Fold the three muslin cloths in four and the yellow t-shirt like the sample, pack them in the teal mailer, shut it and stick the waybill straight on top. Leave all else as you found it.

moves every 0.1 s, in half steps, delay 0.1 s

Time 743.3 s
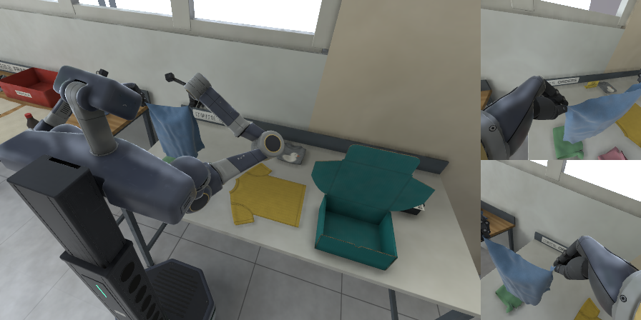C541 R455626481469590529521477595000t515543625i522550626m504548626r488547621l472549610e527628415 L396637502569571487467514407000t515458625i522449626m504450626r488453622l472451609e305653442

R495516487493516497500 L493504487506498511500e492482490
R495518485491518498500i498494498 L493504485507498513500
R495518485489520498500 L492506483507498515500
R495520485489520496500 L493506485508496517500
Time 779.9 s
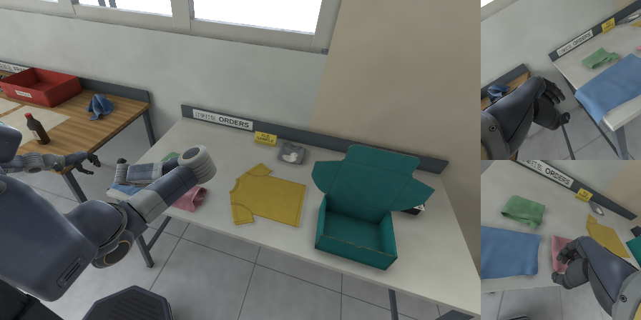C541 R418704430490599510570500571027t515525625i521568625m504567625r488568622l472570609e473623384 L333706464534592520457534416027t515475624i521432625m504432626r488432622l472430609e251636385

hold
hold
L502498500502500502500
L506492507503500503500
L514484517506500507500
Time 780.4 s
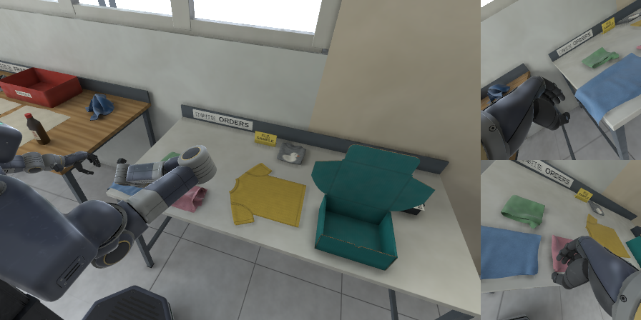C541 R418704430490599510570500571027t515525625i521568625m504567625r488568622l472570609e473623384 L333706464534592520457534417027t515475624i521432625m504432626r488432622l472430609e251637385

L522474528506502511500e508522525
L534464532507506513500e511528532
L541456530505510515500e514538536
L550452522503514516500e519548541
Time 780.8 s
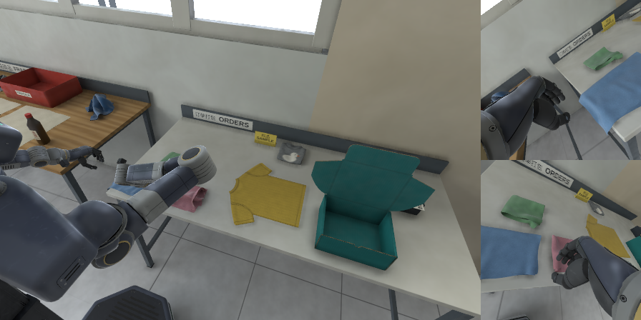C541 R418704430490599510570500571027t515525625i521568625m504567625r488568622l472570609e473623384 L339700471526593524451534420027t515475624i521432625m504432626r488432622l472430609e253643391

L557450506501520514500e524552542
L559446489499528513500e527552541
L558444473496536511500e531552540
L555446459496542509500e533548538
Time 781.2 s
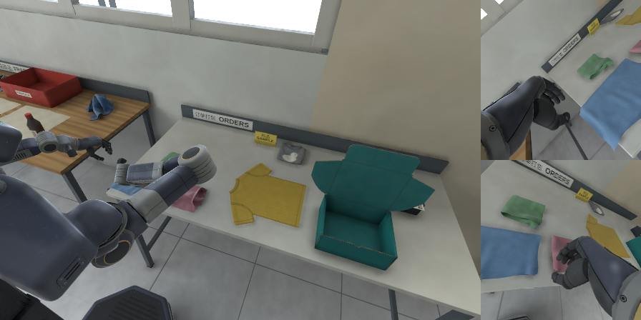C541 R418704430490599510570500571027t515525625i521568625m504567625r488568622l472570609e473623384 L349690472521596520437529428027t515475624i521432625m504432626r488432622l472430609e257651398

L549450452497544507500e532542534
L538456451499542504500e531540528
L527464457500538500500e525530521
L517474468500528500500e518520515
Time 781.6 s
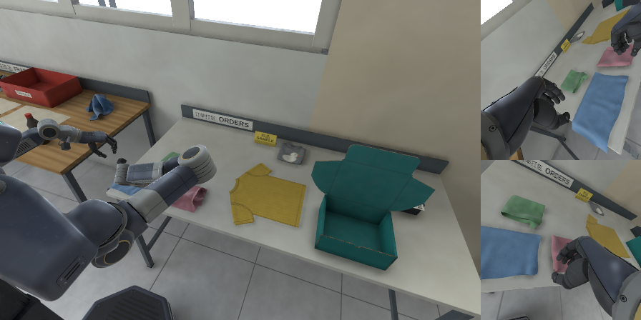C541 R419704430490599510570500571027t515525625i521568625m504567625r488568622l472570609e473623384 L360679461521597511415524454027t515475624i521432625m504432626r488431622l472430609e265662406

L510484479500516500500e510510510
hold
hold
hold
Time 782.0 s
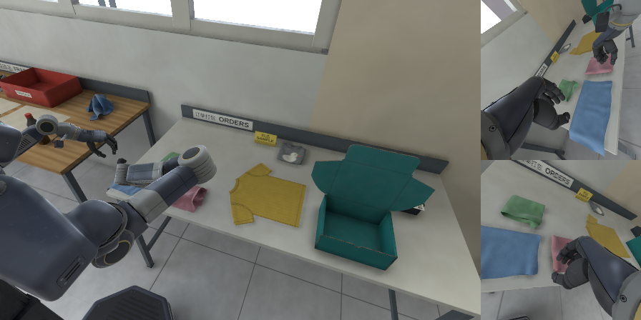C541 R419704430490599510570500571027t515525625i521568625m504567625r488568622l472570609e473623384 L362676458522597509410524463027t515475624i521432625m504432626r488431622l472430609e266663407

Re504510499
Re513526495
Re515538495
R502498500500498500500t500495500i500505500m500506500r500505500l500506500e517536492
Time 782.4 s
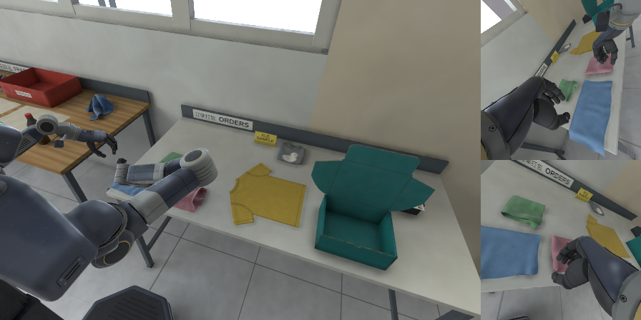C541 R419704430490599510570500571027t515525625i521568625m504567625r488568622l472570609e475628384 L362676458522597509410524463027t515475624i521432625m504432626r488431622l472430609e266663407

R504496501500494500500t500487500i500514500m500514500r500511500l500514500
R508496500500488500500t500479500i500522500m500517501r500519500l499521499
R513490501498482498500t500481500i500519500m500517501r500515501l500518498
R515488503497476497500m500512500r500514500
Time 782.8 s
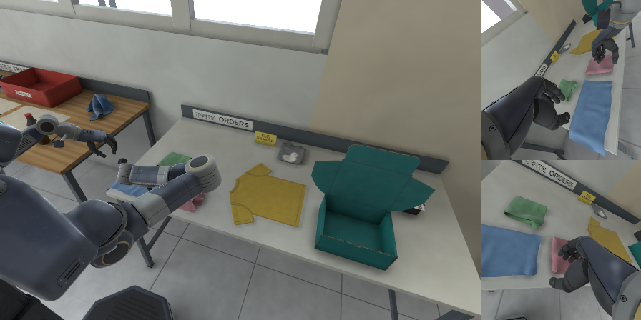C541 R420703431490599508564500577064t515507625i521587626m504584626r488585622l471590609e478628380 L362676458522597509410524463027t515475624i521432625m504432626r488431622l472430609e266663407

R518486506497472497500
R522484507497468497500r500504499
R522484507498468498500e526474458
R522484507498468498500m500501500
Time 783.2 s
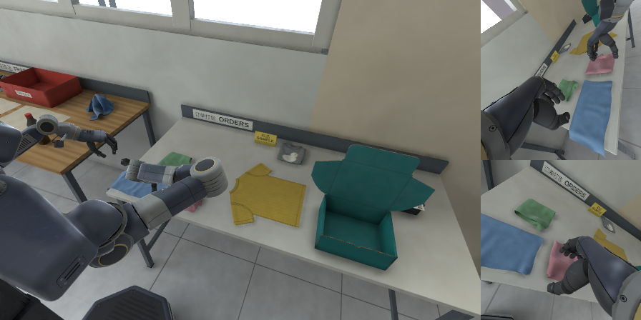C541 R424700433491600503544501590074t515502625i521591626m504591626r488592622l472594608e484624372 L362676458522597509410524463027t515475624i521432625m504432626r488431622l472430609e266663407

R522484507497468497500
R520484506497468497500
R520484506497468497500
R522484507497468497500e516500468
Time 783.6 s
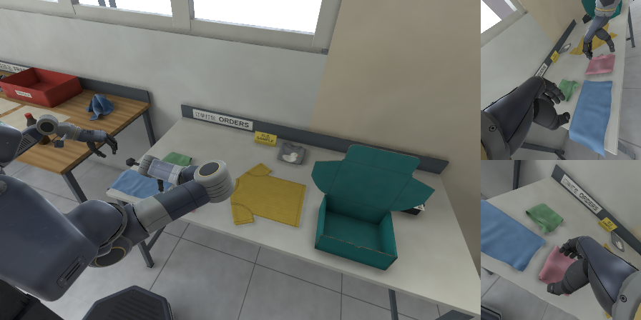C541 R429696434494600499521502598075t515502625i521591626m504592626r488592621l472594608e487620364 L362676458522597509410524463027t515475624i521432625m504432626r488431622l472430609e266663407

R522484507497468497500e518512469
R520484508497468497500e518516471
R520484506497468497500e512518479
R520484506497466497500e512526481
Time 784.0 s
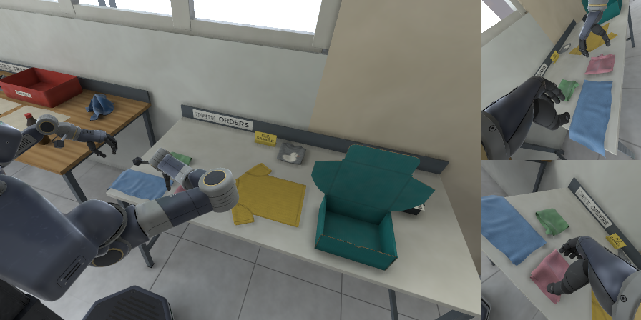C541 R433693436496600496500504600075t515502625i521591626m504592626r488592621l472594608e490622359 L362676458522597509410524463027t515475624i521432625m504432626r488431622l472430609e266663407

R522484507497466497500
R520484506497468497500
R517486504497472497500
R515488505497476497500
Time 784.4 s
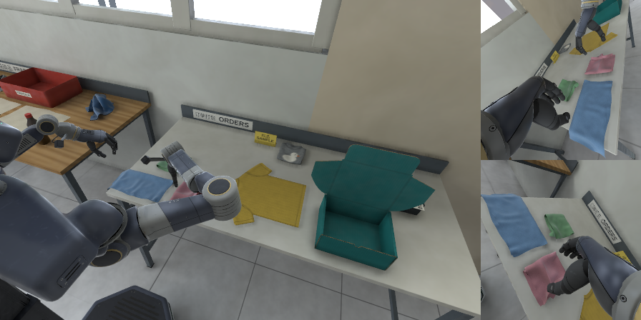C541 R438690438500600493476507597075t515502625i521591626m504592626r488592621l472594608e493625355 L362676458522597509410524463027t515475624i521432625m504432626r488431622l472430609e266663407

R511492504498482498500
R506494501500488498500
R504496499500494500500
hold
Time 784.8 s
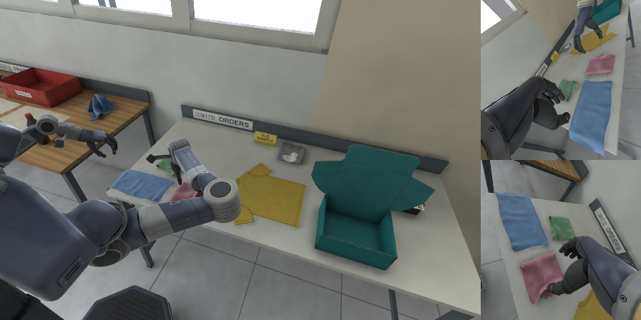C541 R440689439503600492465509593075t515502625i521591626m504592626r488592621l472594608e493627355 L362676458522597509410524463027t515475624i521432625m504432626r488431622l472430609e266663407

hold
hold
B502505504
B507516513
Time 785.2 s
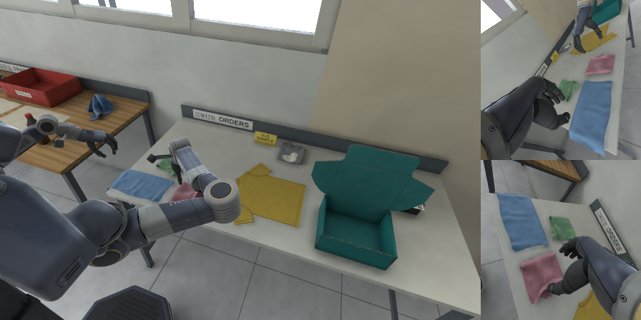C541 R439689439502600492464508593075t515502625i521591626m504592626r488592621l472594608e492628356 L361676458522597509410524462027t515475624i521432625m504432626r488431622l472430609e265663407

B513531524
B517543534
B520550540
B520552541
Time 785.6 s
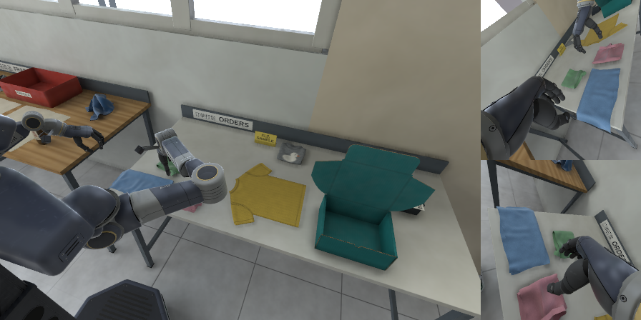C541 R419689455502600492457508590075t515502625i521591626m504592626r488592621l472594608e481628372 L340676468521597511414524455027t515475624i521432625m504432626r488431622l472430609e252663408

B519549539
B516542533
B512531525
B507517514
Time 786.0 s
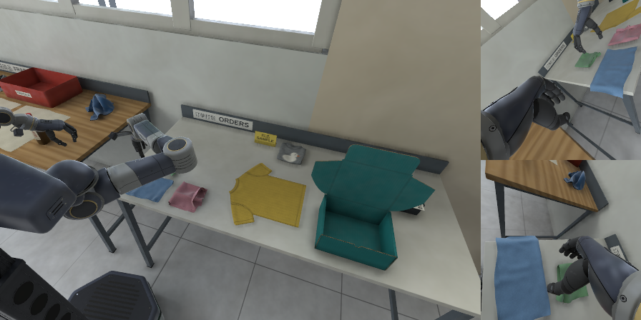C541 R387689474504600492447509584075t515502625i521591626m504592626r488592621l472594608e458627399 L306676478521597513419524446027t515475624i521432625m504432626r488431622l472430609e225663409

hold
hold
hold
hold
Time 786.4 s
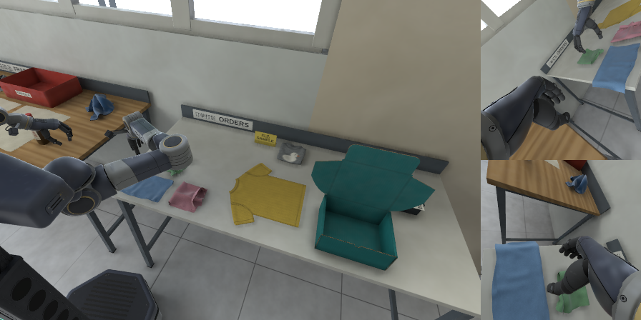C541 R384689475504600492446508584075t515502625i521591626m504592626r488592621l472594608e453628404 L304676478520597513420524445027t515475624i521432625m504432626r488431622l472430609e220663409

hold
hold
hold
hold
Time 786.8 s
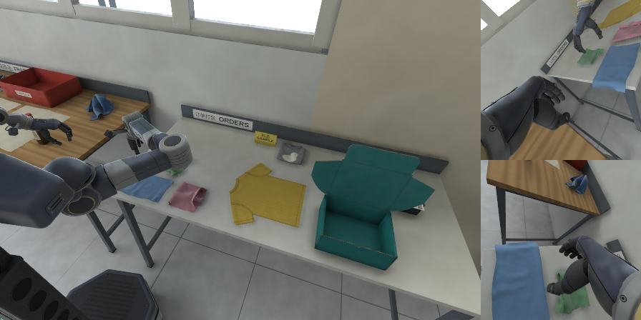C541 R383689476504600492446509584075t515502625i521591626m504592626r488592621l472594608e453628404 L303676478520597513420524445027t515475624i521432625m504432626r488431622l472430609e220663409

hold
hold
R493500497500498498500
R487500497497494497500
